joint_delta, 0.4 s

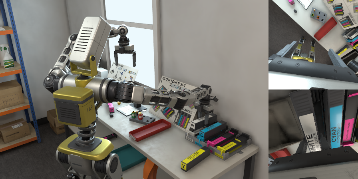R joints 61 47 -51 38 -114 87 -165, 504 -517 99, -4 2 -100, -50 -86 0, 39. L joints 130 1 -98 69 -50 98 -112, 399 -51 471, 0 0 -100, 0 -100 0, 110. Torso joints 463. Base. Camera -984 -777 901, 84 41 -36, 42 -91 -6

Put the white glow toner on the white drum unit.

R505481495459496481482461 L500501500501500500500500 B500500500
